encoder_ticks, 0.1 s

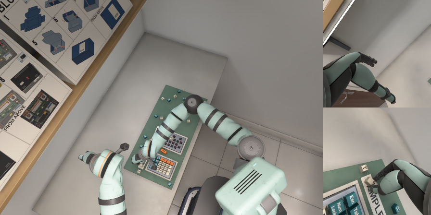R joints 87 45 -94 97 77 -57 72, 515 -66 875, -14 -7 -99, 87 46 -16, 5, tips 12 27 105, 13 52 107, 6 37 62. L joints 121 45 -69 71 120 -112 90, 567 72 1302, 0 0 -100, -100 0 0, 81, tips 13 10 103, 18 -89 104, 3 -90 105. Torso joints 261. Base. Camera 262 160 2113, 20 -41 -89, -92 -40 -3
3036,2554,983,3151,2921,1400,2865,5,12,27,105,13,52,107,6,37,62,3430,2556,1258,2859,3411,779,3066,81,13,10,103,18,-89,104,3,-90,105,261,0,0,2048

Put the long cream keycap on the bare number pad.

3034,2555,982,3152,2919,1401,2866,0,12,31,103,14,45,104,6,37,61,3431,2555,1258,2858,3411,778,3066,81,13,10,103,18,-89,104,3,-90,105,260,0,0,2048
